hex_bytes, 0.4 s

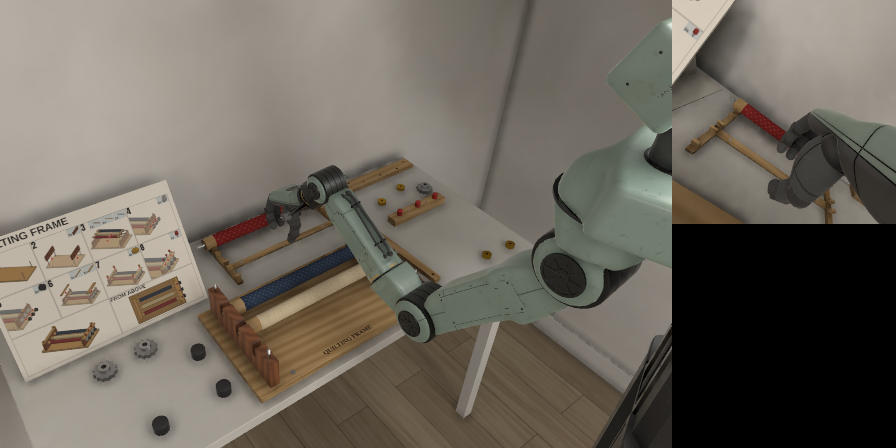R -96 951 1140, -6 99 8, -61 -10 79, 44, tips 19 25 148, 31 87 150, 8 88 150, -14 49 79. Base. Camera 1871, 2 63 78, 100 -4 0

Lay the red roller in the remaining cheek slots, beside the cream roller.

6D3C2C9666BE7F08089E9800800800800800800800800800800800800800800800
